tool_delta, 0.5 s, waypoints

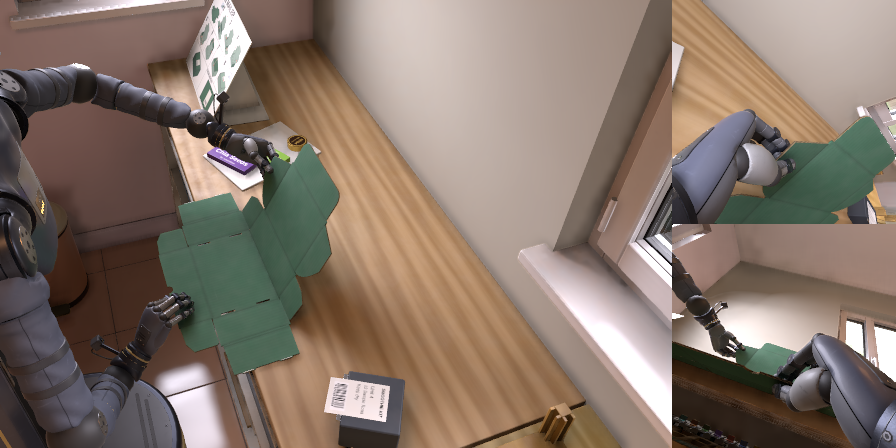R -307 1125 931, 62 11 77, 12 -99 5, 0, tips 16 38 124, 21 51 126, 5 54 125, -12 54 121, -28 53 109. L -120 974 1225, 51 15 -85, -78 -33 -53, 0, tips 15 -40 124, 21 -54 126, 4 -52 124, -13 -49 121, -28 -50 109. Base. Camera 1945, 3 69 73, 100 -4 0

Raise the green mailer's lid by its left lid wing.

R500501501501500500500t503513496i499493498m500499500r499499500l500498499 L484581486503509538500t501487495i499510496m500501499r501503499l500499500 B500500500
